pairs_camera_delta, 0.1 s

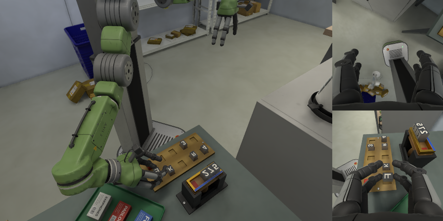R -24 180 608, 72 15 67, 49 57 -66, 20, tips 18 -18 146, 18 18 146, -18 20 147, -18 -20 147. L 256 -323 847, 6 77 63, -57 55 -61, 126, tips 18 74 147, 18 -74 147, -18 -74 147, -18 74 147. Base. Camera 1416, -5 -72 -69

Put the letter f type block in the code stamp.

R: position x=+3 y=-21 z=-22 rotation rx=-1.2 ry=+7.1 rz=+4.3 grip=+1 thumb thumb_x=+0 thumb_y=+0 thumb_z=+0 index index_x=+0 index_y=+0 index_z=+0 middle middle_x=+0 middle_y=-2 middle_z=-1 ring ring_x=+0 ring_y=+3 ring_z=+0 | L: position x=+0 y=+0 z=+0 rotation rx=-0.1 ry=+0.0 rz=+0.0 | base forward=+0 left=+0 turn_left=+0.0
